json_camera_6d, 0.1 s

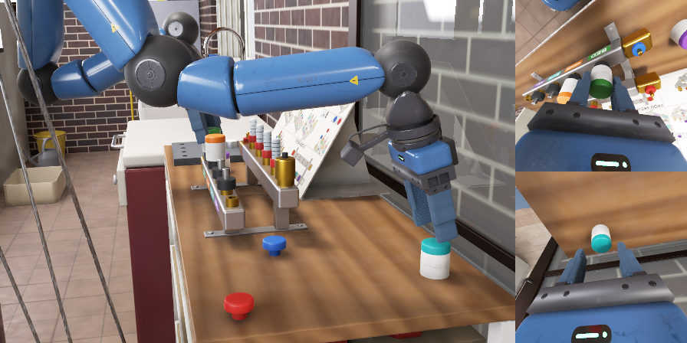R 247 72 835, 28 92 29, -18 -25 95, 58. L -101 -76 1252, 26 96 11, 49 -23 84, 39. Base. Camera 1261, -2 -97 -25
{"right": {"position": [0.247, 0.072, 0.835], "rotation": [-0.944, 0.317, -0.094, -0.178, -0.245, 0.953], "gripper": 0.058}, "left": {"position": [-0.101, -0.076, 1.252], "rotation": [-0.832, 0.166, 0.529, 0.490, -0.228, 0.841], "gripper": 0.039}, "base": [0.000, 0.000, 0.000]}

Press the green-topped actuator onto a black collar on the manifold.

{"right": {"position": [0.248, 0.073, 0.835], "rotation": [-0.944, 0.316, -0.095, -0.178, -0.245, 0.953], "gripper": 0.058}, "left": {"position": [-0.101, -0.064, 1.256], "rotation": [-0.836, 0.156, 0.526, 0.489, -0.223, 0.843], "gripper": 0.001}, "base": [0.000, 0.000, 0.000]}
